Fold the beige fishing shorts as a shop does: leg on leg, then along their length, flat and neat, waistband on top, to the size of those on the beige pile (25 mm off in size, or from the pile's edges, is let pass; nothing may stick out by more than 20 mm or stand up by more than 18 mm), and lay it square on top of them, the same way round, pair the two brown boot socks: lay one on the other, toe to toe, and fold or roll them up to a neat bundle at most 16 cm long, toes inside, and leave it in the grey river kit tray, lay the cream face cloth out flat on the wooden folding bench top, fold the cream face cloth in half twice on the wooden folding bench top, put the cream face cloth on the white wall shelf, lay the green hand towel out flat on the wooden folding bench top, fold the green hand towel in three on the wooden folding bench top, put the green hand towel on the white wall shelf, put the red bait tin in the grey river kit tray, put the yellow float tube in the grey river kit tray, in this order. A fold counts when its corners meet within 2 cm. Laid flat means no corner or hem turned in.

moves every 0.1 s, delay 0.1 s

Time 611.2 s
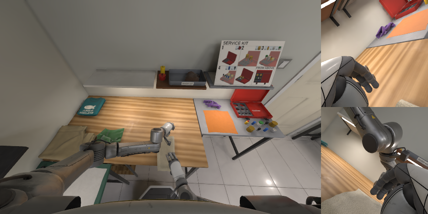C548 R515693303482578560480438575061t512510634i525586635m507586635r489587631e605635232 L518692356513598518445522420053t513483634i525414635m506414635r489414631e421626292 E500548

R503498493502500502500 L484488492502499499500e482499494
R503499493502500502500t500502500 L480490490502499499500e479500490
R504499492503501502500 L479491488502499499500e477499488
R504499491502501502500 L477491486502499499500e475499486
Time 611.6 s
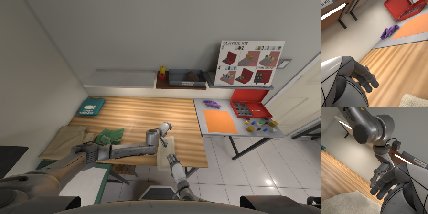C548 R516692300480576562482435574056t513515634i525586635m507586635r489587631e607634231 L511688353514597521446525419055t513485634i525414635m506414635r489413631e413626289 E500548

R504499491502500502500 L475492484502499498500e474499484
R504499491502500502500 L474492483502499498500e474499482
R504500491502500503500 L474493483502499499500e475499481
R503500491502500503500 L475494483502498499500e477499480
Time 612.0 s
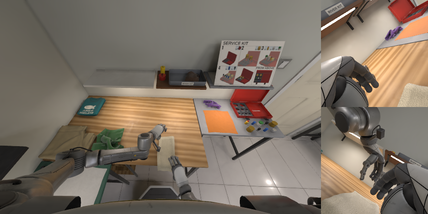C548 R518692297478573565484432572055t513515634i525586635m507586635r489587631e608633230 L501684347516596524448529419055t513485634i525414635m506414635r489413631e402625283 E500548

R503499492502500502500 L477495482502499499500e479498479
R503499492502500502500 L480497481502499499500e481499479
R503500492502500502500 L483498480502499499500
R503500493502500502500 L486498481502499499500
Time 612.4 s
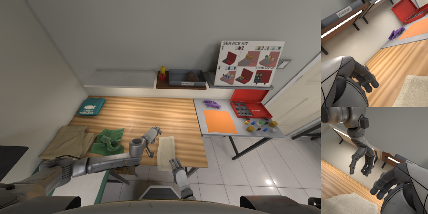C548 R520692293475570567487429569055t513515634i525586635m507586635r489587631e610632229 L491682338517595528451533419055t513485634i525414635m506414635r489413631e391625271 E500548

R502500494502500502500 L490498481502499498500
R501501494502500502500 L493500480503498496500
R500501494502500502500 L494501478504498495500
R501502494502500503500 L495502476505498495500e497508464
